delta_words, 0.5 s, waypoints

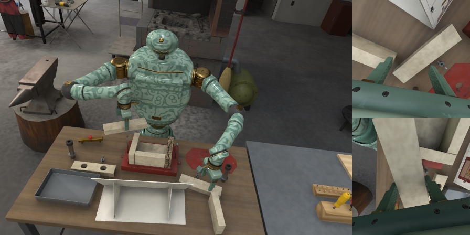R -184 884 990, 1 100 0, 36 -1 -93, 56. L 259 991 730, -7 100 -2, -30 0 95, 78. Base. Camera 1108, 7 63 77, 99 -10 0

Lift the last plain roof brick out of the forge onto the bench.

R left 101 down 68 near 6 ccw 16 close 10 L right 11 up 3 near 28 tipnear 2 ccw 22 tipleft 2 B500500500
